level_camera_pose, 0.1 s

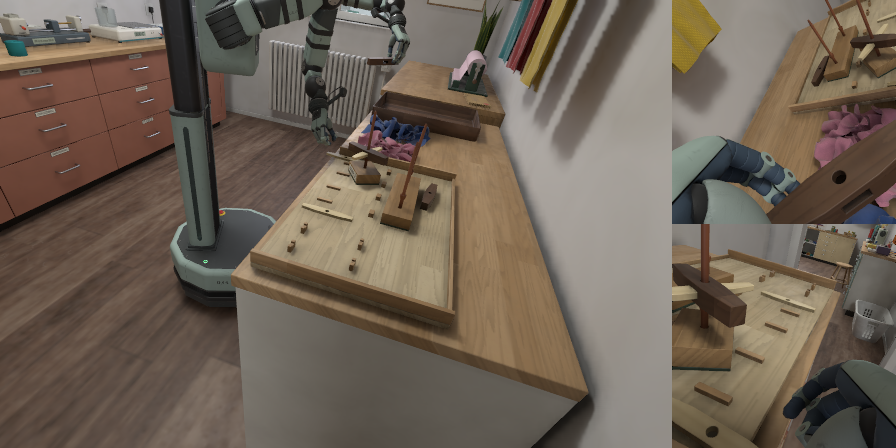R 39 403 1030, 55 81 -19, -33 0 -94, 17, tips 14 19 90, 14 60 91, 6 36 62, -8 34 56. L 234 182 1363, -16 98 -11, -53 0 85, 18, tips 12 -23 105, 20 -54 106, 5 -54 105, -9 -36 47. Base. Camera 1255, 7 57 82, 99 -12 0
R510601508555581481467500406017t500500500i500500500m500500500r500500500 L558546591484598489447500585018t500500500i500500500m500500500r500500500 B500500500

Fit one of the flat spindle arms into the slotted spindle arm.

R510602508555581481467500406018r500501499 L558545591484598489447500585003t503471488i498516494m499514493
